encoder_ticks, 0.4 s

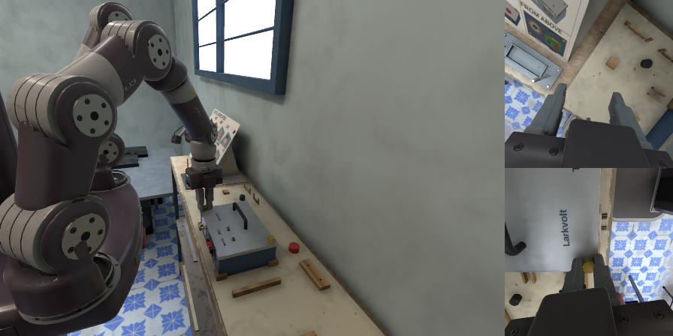R joints -47 18 29 93 0 40 127, 323 99 942, 0 0 -100, -98 -18 0, 16. L joints 24 -1 21 124 -2 19 3, 372 330 1007, 28 14 -95, 42 -91 -1, 60. Torso joints 695. Base. Camera 196 -556 1336, 36 85 -38, 93 -37 5
1509,2251,2381,3108,2051,2499,3490,16,2319,2032,2282,3459,2026,2260,2077,60,695,0,0,2048

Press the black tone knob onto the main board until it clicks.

1506,2250,2381,3108,2042,2498,3565,28,2318,2032,2282,3458,2024,2260,2080,60,695,0,0,2048
